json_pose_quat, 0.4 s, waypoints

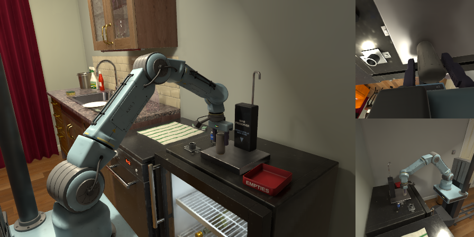R 655 75 88, 0 -1 -100, 4 -100 1, 51. Base. Camera -49 -628 474, 56 78 -28, 80 -59 -4
{"arm": {"position": [0.655, 0.075, 0.088], "rotation": [0.005, 1.000, 0.019, 0.001], "gripper": 0.051}, "base": [0.000, 0.000, 0.000]}

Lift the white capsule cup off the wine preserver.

{"arm": {"position": [0.675, 0.066, 0.088], "rotation": [0.002, 0.905, -0.426, 0.001]}}
